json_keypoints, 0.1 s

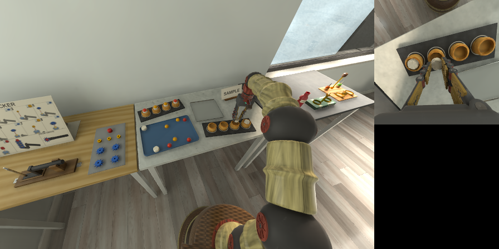R 690 -61 93, 0 1 -100, -7 100 1, 29. Base. Camera 55 201 729, 64 8 -77, 13 -99 0
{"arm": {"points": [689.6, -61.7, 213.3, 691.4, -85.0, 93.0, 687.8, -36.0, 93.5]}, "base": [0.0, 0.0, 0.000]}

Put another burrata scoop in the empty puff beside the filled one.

{"arm": {"points": [686.1, -62.9, 209.6, 687.8, -85.2, 89.3, 684.3, -38.1, 89.8]}, "base": [-0.1, 0.0, 0.000]}
